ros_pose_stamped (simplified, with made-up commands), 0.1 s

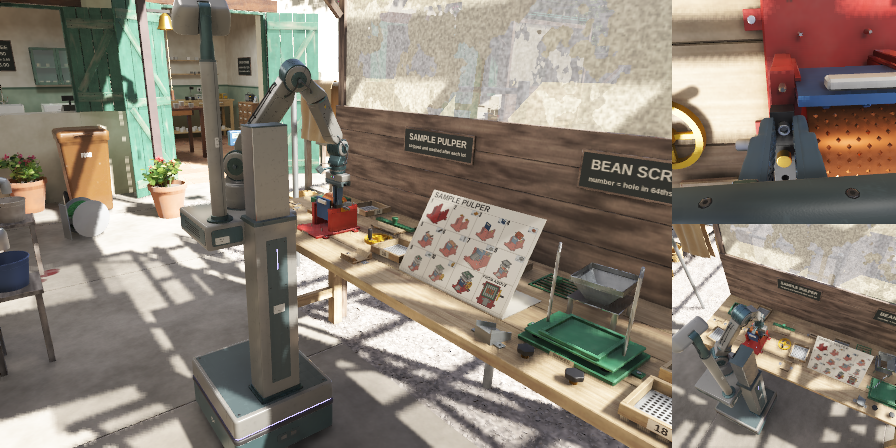R -34 -377 138, 0 -1 -100, 100 6 0, 14. Base. Camera -1582 695 652, 78 -54 -31, -57 -82 0
pose: {position: {x: -0.0336, y: -0.3769, z: 0.1384}, orientation: {x: 0.685, y: 0.728, z: -0.002, w: 0.004}}
gripper: {position: 0.0136}
base: {forward: 0.0000, left: 0.0000, turn_left: 0.000}

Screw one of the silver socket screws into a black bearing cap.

pose: {position: {x: -0.0335, y: -0.3770, z: 0.1383}, orientation: {x: 0.685, y: 0.728, z: -0.002, w: 0.000}}
gripper: {position: 0.0000}
